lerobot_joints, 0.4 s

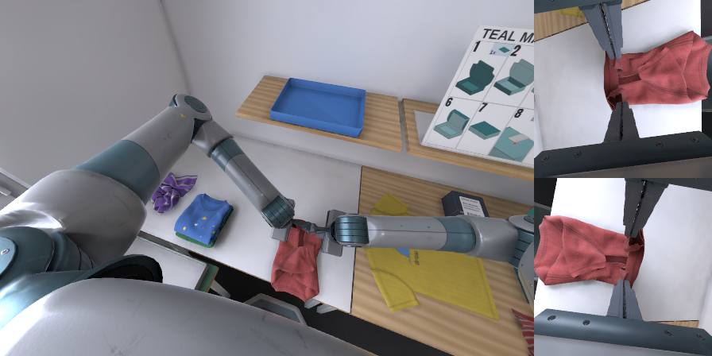R joints 64 32 -108 126 33 -75 12, 453 -79 892, 31 14 -94, 95 4 31, 3. L joints 78 19 -125 125 36 -71 35, 447 43 893, 31 -11 -94, -95 -4 -31, 2. Torso joints 876. Base. Head 18 52. Camera 127 23 1594, 58 19 -79, 31 -95 0
{"right_j1.pos": 64.3, "right_j2.pos": 32.2, "right_j3.pos": -107.8, "right_j4.pos": 126.2, "right_j5.pos": 33.2, "right_j6.pos": -75.5, "right_j7.pos": 11.7, "right_grip.pos": 2, "left_j1.pos": 77.9, "left_j2.pos": 19.3, "left_j3.pos": -124.7, "left_j4.pos": 124.6, "left_j5.pos": 35.7, "left_j6.pos": -70.5, "left_j7.pos": 34.9, "left_grip.pos": 2, "t1.pos": 876.4, "forward.pos": 0.0, "left.pos": 0.0, "turn_left.pos": 0.0, "pan.pos": 18.1, "tilt.pos": 52.1}

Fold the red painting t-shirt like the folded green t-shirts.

{"right_j1.pos": 54.7, "right_j2.pos": 30.9, "right_j3.pos": -114.3, "right_j4.pos": 134.6, "right_j5.pos": 9.5, "right_j6.pos": -88.6, "right_j7.pos": 20.8, "right_grip.pos": 1, "left_j1.pos": 67.7, "left_j2.pos": 14.4, "left_j3.pos": -129.0, "left_j4.pos": 131.9, "left_j5.pos": 17.8, "left_j6.pos": -90.8, "left_j7.pos": 44.7, "left_grip.pos": 1, "t1.pos": 876.5, "forward.pos": 0.0, "left.pos": 0.0, "turn_left.pos": 0.0, "pan.pos": 18.1, "tilt.pos": 52.1}
